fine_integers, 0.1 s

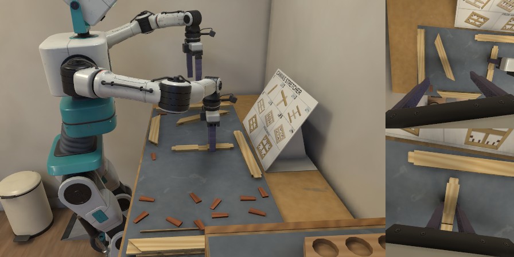R 494 -184 24, 0 0 -100, -23 -97 0, 35. L 500 80 230, 0 0 -100, 0 -100 0, 128. Base. Camera 162 -1144 613, 23 86 -45, 96 -27 -3
49364,-18419,2419,31188,-3691,75,3516,49984,8010,22993,31414,23,-3,12800,0,0,0

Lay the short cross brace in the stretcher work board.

49362,-18424,2415,31196,-3683,72,5826,49982,8002,22984,31418,19,-11,12800,-26,0,-1
